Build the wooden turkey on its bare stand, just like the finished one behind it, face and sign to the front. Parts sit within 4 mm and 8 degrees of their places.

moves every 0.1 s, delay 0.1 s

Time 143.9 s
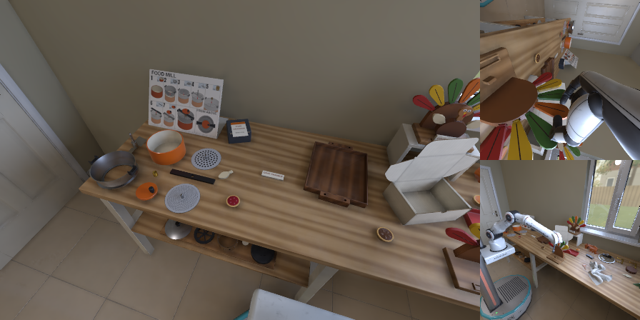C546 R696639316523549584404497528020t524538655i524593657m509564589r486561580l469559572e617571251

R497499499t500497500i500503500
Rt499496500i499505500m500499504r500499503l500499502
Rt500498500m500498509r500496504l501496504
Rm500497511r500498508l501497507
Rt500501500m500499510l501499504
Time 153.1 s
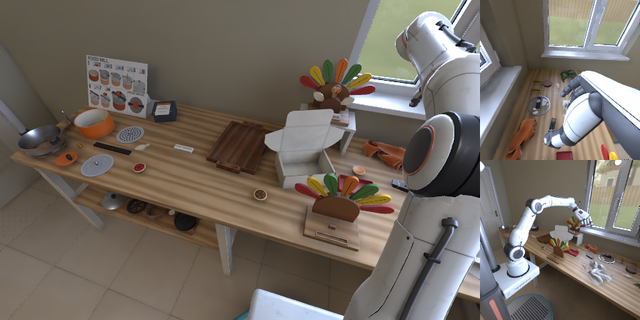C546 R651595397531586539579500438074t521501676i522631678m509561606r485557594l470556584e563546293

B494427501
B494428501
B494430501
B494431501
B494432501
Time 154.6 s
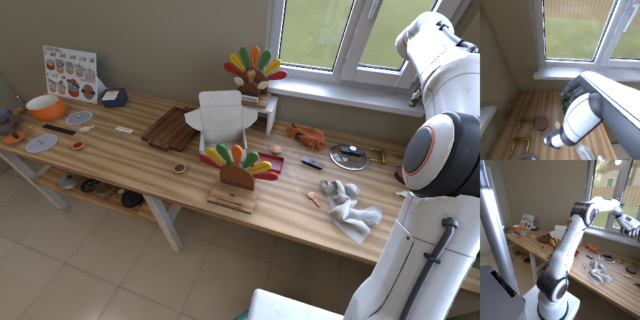C546 R651596397531587540579500438074t521501676i522631678m509561606r485557594l470556584e561546294

B498476500
B498480500
B499485501
B499490500
B500495500
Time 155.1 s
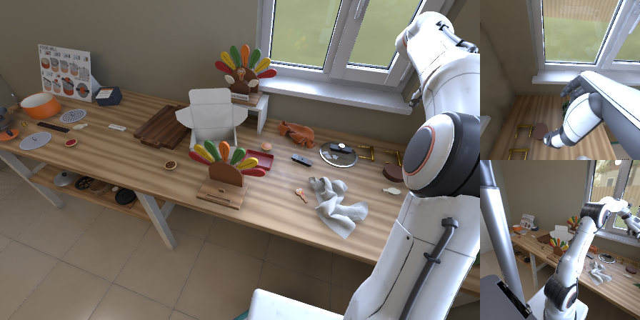C546 R651595397531587540579500438074t521501676i522631678m509561606r485557594l470556584e562546293

hold
hold
hold
hold
R503512502
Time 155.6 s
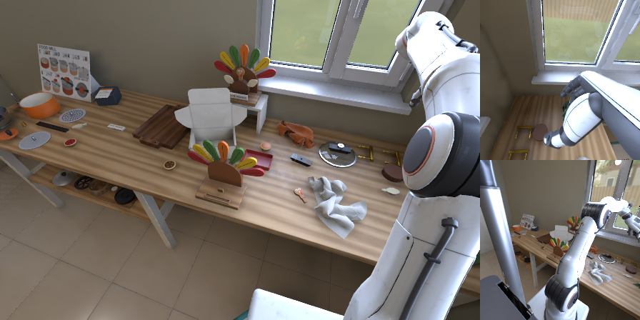C546 R651595397531587539579500438074t521501676i522631678m509561606r485557594l470556584e563546293

R505526506499501500500
R508540509
R509546511499501500500
R510551510
R510552510500501500500
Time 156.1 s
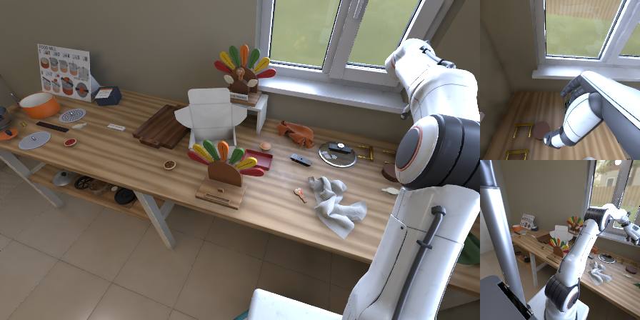C546 R656617402531587537578499437074t521501676i522631678m509561606r485557594l470556584e567553301

R509553509
R509553509500501500500
R508553508
R508553507
R508553506501500499500
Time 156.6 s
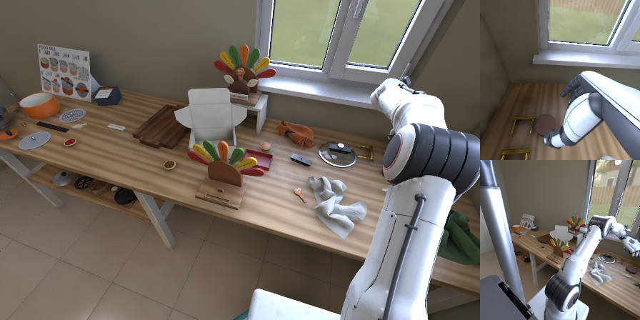C546 R661646407531588536576499436074t521501676i522631678m509561606r485557594l470556584e572565311

R508553505
R507552504502500500500
R507548504
R506539503
R504530501501499500500
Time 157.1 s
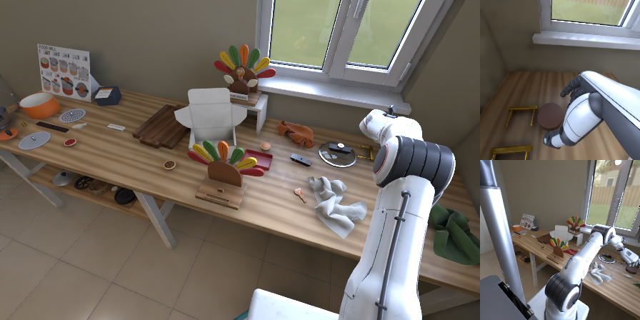C546 R665673410532587537576500435074t521501676i522631678m509561606r485557594l470556584e577578318

R501515500
hold
R499499499
hold
R500499499
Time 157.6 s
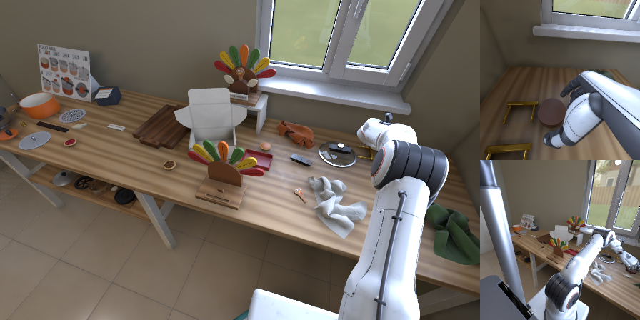C546 R665678411532587538577500436074t521501676i522631678m509561606r485557594l470556584e577580319

hold
hold
R499498500
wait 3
R508508501
R515516502500501500500
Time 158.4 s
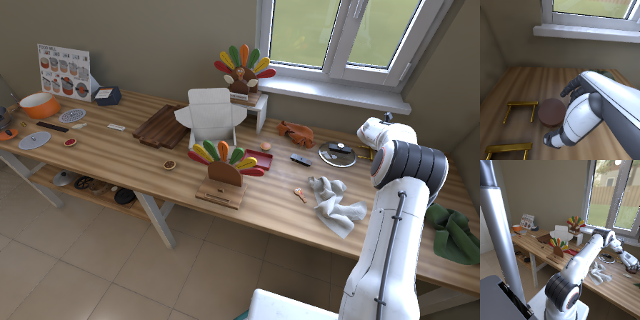C546 R666677411532587538577500436074t521501676i522631678m509561606r485557594l470556584e578582320

R516520502500502500500
R512516502501502499500
R506513500
R501511499
R499509499
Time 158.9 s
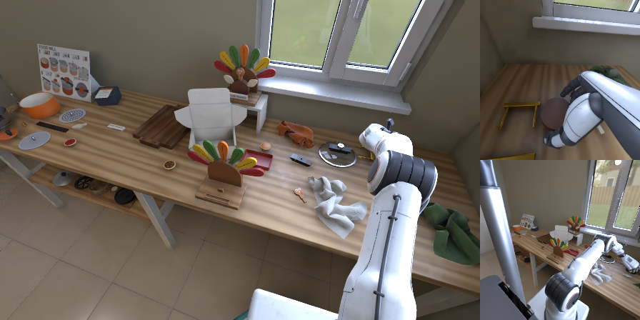C546 R672687412533587538575500434074t521501676i522631678m509561606r485557594l470556584e581591323

R499507499
hold
R500503500t499501500
hold
R500503499i500499499
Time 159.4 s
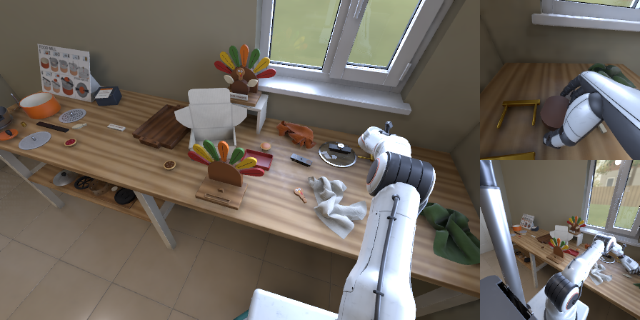C546 R672689413533586538575501434074t522501676i522632678m509561606r485557594l470556584e581592323

Rt499505500
R500500499499501500500t499507501i499495500
R500497499t499507500i499493500
Rt499506500i500493500
R499498498500501499500t499504500i500495500
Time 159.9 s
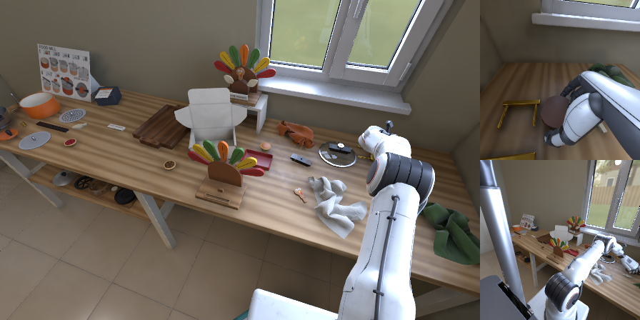C546 R672688412533587538575501434066t522507677i521626678m509561606r485557594l470556584e581592323

R499498499t500505500i501494500
Rt500505500i500494500
Ri500494500
Rt500505500i500494500m500500499r500500499
Rt500516500i501483500m500500496r500500496l500500497
Rt501528498i502473498m500499495l501500496
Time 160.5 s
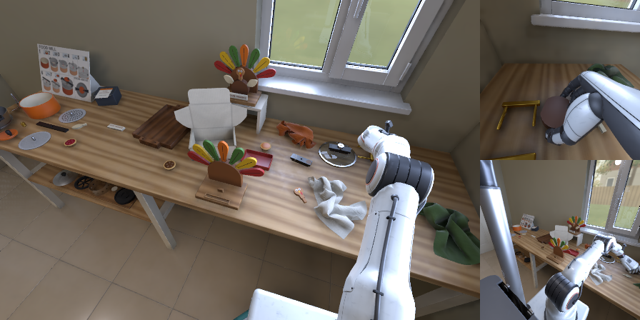C546 R672688412534586537574500433058t521511677i521620678m509562604r486557593l470556584e581592323

R500497499t502530497i503471497m500500495r500500496l501501496
R500491499t502532496i503470496m500500495r500500496l501501496
R499483499m500500495r500500496
R496478499499498502500t502531497i502469496m500500496r500501496l501501497
R493477499497494504500m500500496r500501496l500501497
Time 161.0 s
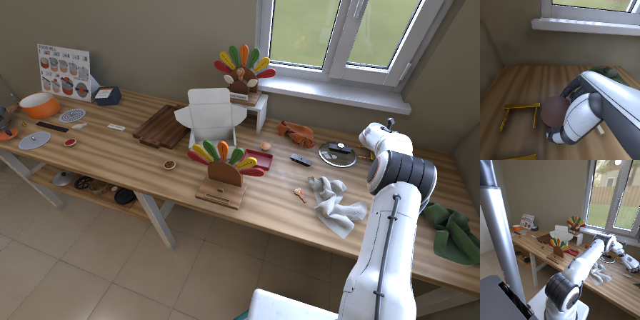C546 R671683412532587537575500434056t521513677i522619678m509561596r486557587l470557578e580588322

R489478498495490505500m500500496r500501496l500501497
R484480497493487506500m500500496r500501496l500501497
R481481497493485507500
R480480498494484508500m500501497r500501497l500501498
R480480497494484507500
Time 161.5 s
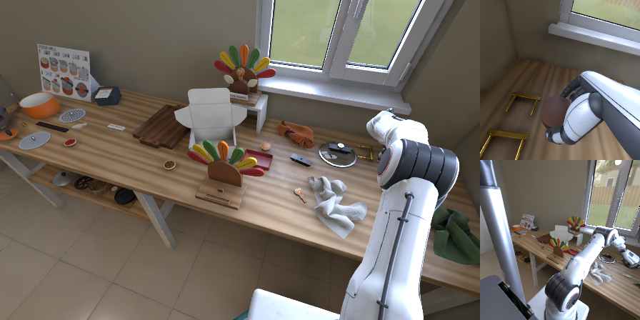C546 R662673411514594533589503454057t521513677i521619678m509562591r486558581l469559574e578575316

R479480496495483506500m500502498r499502498
R478481495496482506500
R478480495496482505500
R477480495496483504500
R476481494496482504500
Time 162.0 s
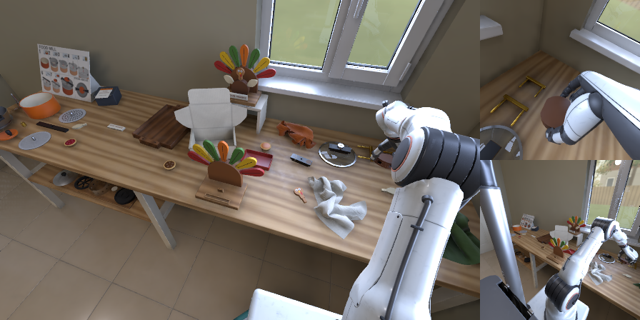C546 R649663409496597525598508484058t521513677i521619678m509564589r485560580l469559573e574562307

R475481493497482504500
R475481493497482503500
R474481493498482502500
R472481493498481502500
R471482492499481502500
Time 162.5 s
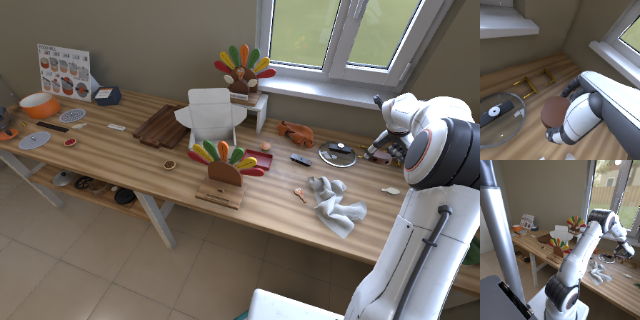C546 R634653405485598516597512519058t521513677i521619678m509564589r485560580l469559573e569551297

R471482492499482501500
R470482491499482500500
R469482490500481499500
R468483490500481499500
R467483490500482499500
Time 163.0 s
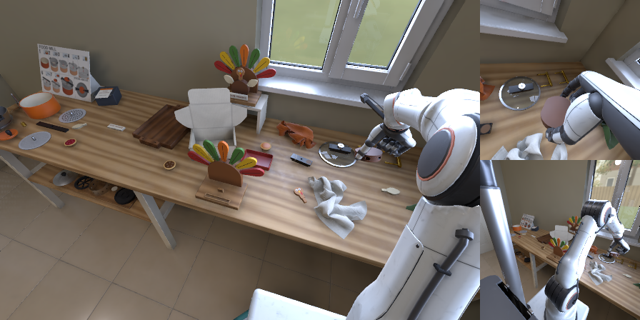C546 R618644400483598509585510551058t521513677i521619678m509564589r485560580l469559573e562542286

R467484490501482498500
R465485489501482497500
R464485488501482497500
R463485488502482497500
R463486488502482496500
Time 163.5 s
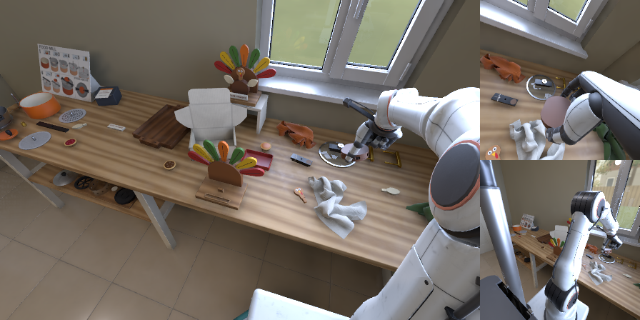C546 R599637395488599506564503577058t521513677i521619678m509564589r485560580l469559573e554535273

R464488488502484496500
R477492493501490498500
hold
hold
R501500499
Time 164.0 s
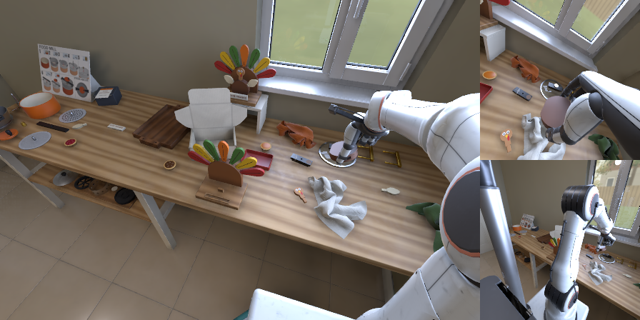C546 R589633392492599506551499586058t521513677i521619678m509564589r485560580l469559573e550533266

R497499498500499500500
R483494494501493498500
R467490489503486495500
R459488486504483493500
R458489486504483493500t503531496r500502499
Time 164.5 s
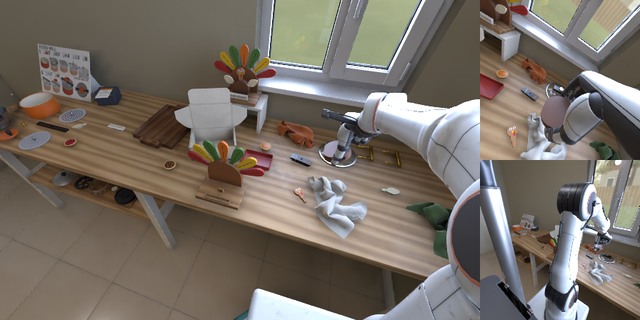C546 R578630388497600508535493593058t521513677i521619678m509564589r485560580l469559573e547532258

R457490487504484493500
R455491486505484494500
R454493485505483494500
R454494485505483494500
R452495486506484494500
